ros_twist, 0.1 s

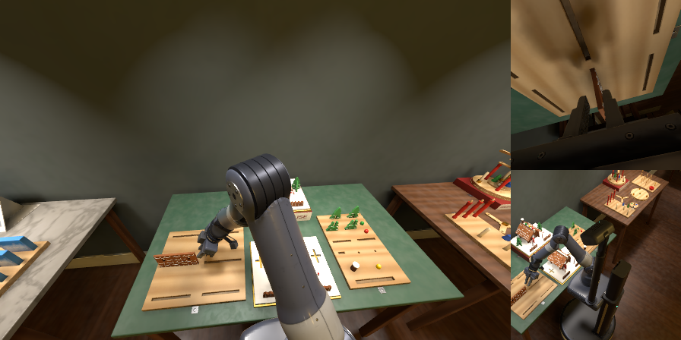R 416 326 105, 1 54 -84, -100 2 0, 22. Base. Camera 28 145 782, 81 -9 -59, -11 -99 0

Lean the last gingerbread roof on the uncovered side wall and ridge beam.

twist: {linear: {x: 0.001, y: 0.038, z: -0.058}, angular: {x: 0.00, y: 0.00, z: 0.00}}
gripper: {position: 0.022}
cmd_vel: {linear: {x: 0.000, y: 0.000}, angular: {z: 0.00}}
